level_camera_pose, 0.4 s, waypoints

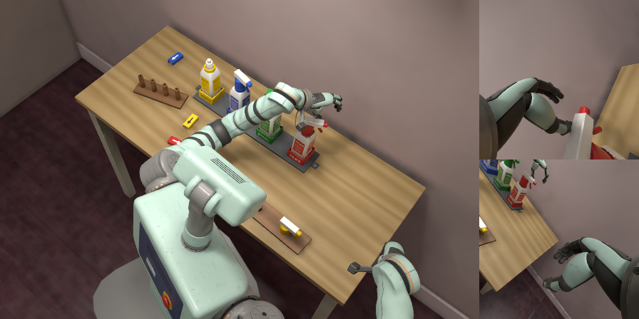R 343 1078 370, 0 100 0, 49 0 87, 40, tips 12 13 105, 20 65 106, 6 66 105. L 276 1150 870, 34 93 14, -86 37 -36, 46, tips 10 -10 104, 20 -68 105, 5 -68 105. Base. Camera 1385, 0 85 52, 100 0 0
R586770343500600500549500587040t500500500i500500500m500500500 L569788468534593514414537464046t500500500i500500500m500500500 B500500500

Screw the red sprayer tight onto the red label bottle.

R586770342500600500549500587041 L565784465514599507410516460045t503499500
